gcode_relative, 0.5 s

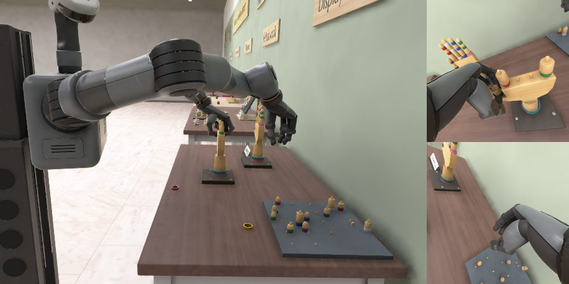R 660 -105 945, 0 1 -100, 93 37 1, 22, tips 17 27 123, 25 66 125, 6 66 124, -13 40 67. L 554 189 892, 0 -21 -98, -100 -4 0, 10, tips 18 -28 107, 25 -64 109, 6 -45 66, -13 -42 59. Base. Camera 223 -974 1156, 24 94 -23, 97 -25 3

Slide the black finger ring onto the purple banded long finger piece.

T1 G91 G1 X0.0 Y0.0 Z0.0 A0.0 B0.0 C0.0 S22.2
T2 G91 G1 X0.2 Y0.3 Z-6.0 A0.0 B0.0 C0.0 S6.7
